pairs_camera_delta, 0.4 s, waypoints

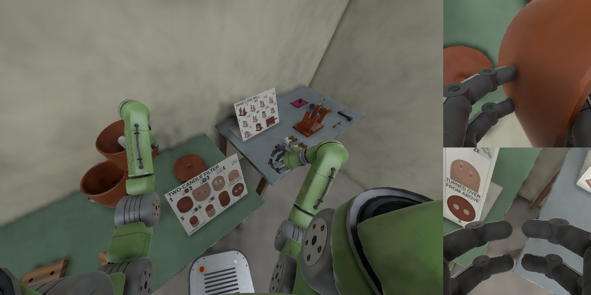R 242 61 706, -47 17 87, 46 -79 40, 7, tips 18 -11 131, 18 12 131, -18 11 131, -18 -11 131. L -351 7 695, -26 48 84, -90 -43 -3, 2, tips 18 10 146, 18 -8 146, -18 -8 145, -18 9 147. Base. Head -10 50. Camera 875, 0 -64 -77

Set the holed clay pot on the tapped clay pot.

R: position x=+1 y=+1 z=-3 rotation rx=+0.1 ry=+0.0 rz=+0.0 grip=-1 thumb thumb_x=+0 thumb_y=+1 thumb_z=+0 index index_x=+0 index_y=+0 index_z=+0 middle middle_x=+0 middle_y=+0 middle_z=+0 ring ring_x=+0 ring_y=+0 ring_z=+0 | L: position x=-1 y=-1 z=-8 rotation rx=+1.4 ry=-2.5 rz=+2.1 grip=-2 thumb thumb_x=+1 thumb_y=-34 thumb_z=-23 index index_x=+0 index_y=+44 index_z=-36 middle middle_x=+0 middle_y=+43 middle_z=-35 ring ring_x=+0 ring_y=-45 ring_z=-37 | base forward=+0 left=+0 turn_left=+0.0
